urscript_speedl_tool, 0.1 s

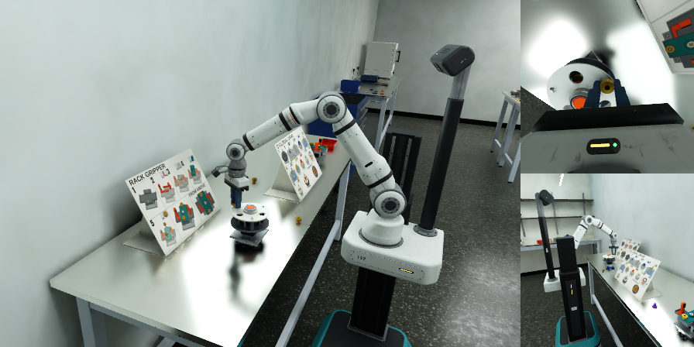R -69 643 1308, 0 100 1, -55 -1 83, 24. Base. Camera 763, 1 36 93, 100 -4 0

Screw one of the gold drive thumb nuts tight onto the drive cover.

speedl(in_tool([0.000, 0.000, 0.000, 0.01, 0.03, 1.74]), a=5)
rq_move(254)
set_base([0.000, 0.000, 0.00])
